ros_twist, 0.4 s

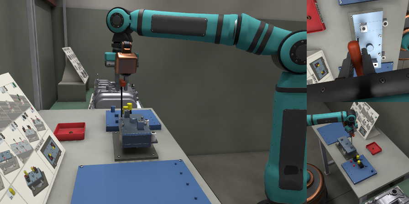R 623 -89 1089, 0 0 -100, -93 -37 0, 17. Camera 450 753 1241, 7 -97 -23, -100 -8 3

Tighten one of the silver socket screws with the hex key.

twist: {linear: {x: -0.001, y: 0.000, z: -0.013}, angular: {x: 0.00, y: 0.00, z: 0.33}}
gripper: {position: 0.000}
